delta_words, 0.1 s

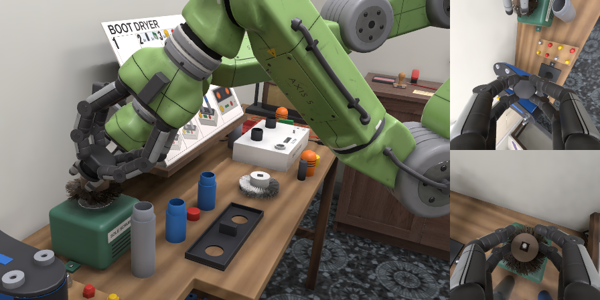R -214 332 684, -66 75 3, 4 0 100, 30, tips 18 -23 146, 18 23 145, -18 29 146, -18 -31 147. L -129 209 471, -61 79 5, 77 61 -21, 13, tips 19 14 146, 18 -16 146, -18 -16 146, -18 15 146. Base. Camera 492, 3 38 93, 100 -7 0

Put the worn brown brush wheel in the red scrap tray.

R up 3 close 30t500507497i500490496m500484495r500518495 L right 0 close 13t499487495i503518492m503520491r503480491 B500500500
